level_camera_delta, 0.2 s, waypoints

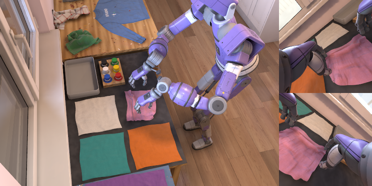R -10 1322 1124, 1 100 1, -98 1 -22, 48, tips 15 15 124, 21 78 125, 4 78 125, -13 78 121. L 21 1321 950, 1 100 0, 98 -1 19, 47, tips 15 -16 124, 21 -78 125, 4 -78 125, -13 -78 122. Base. Camera 1392, 0 78 63, 100 1 0

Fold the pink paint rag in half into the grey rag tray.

R478503497500500500500t500500500i500500500m500501500r500500500 L474504495500501500499t500500500i501500500m500500500r500500500 B500500500
